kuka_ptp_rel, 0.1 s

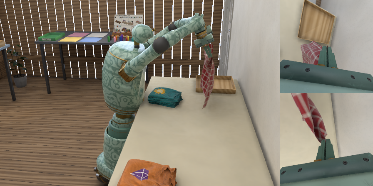R joints 148 24 -106 74 -114 114 -80, 603 -172 402, 42 -14 -90, 91 1 42, 2. L joints 139 15 -95 69 143 -142 16, 605 164 399, 38 38 -84, 91 0 41, 2. Torso joints 222. Base. Camera 489 -1957 919, -17 90 -40, 99 17 -3

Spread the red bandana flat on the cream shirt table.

R: PTP_REL {A1 -0.06, A2 -0.42, A3 0.01, A4 -0.26, A5 -0.01, A6 0.04, A7 0.09}
R: GRIP(0.0)
L: PTP_REL {A1 -0.05, A2 0.35, A3 0.08, A4 0.27, A5 -0.09, A6 0.06, A7 -0.05}
L: GRIP(0.0)
SET_base({forward 0.0, left -9.7, turn_left -0.02})
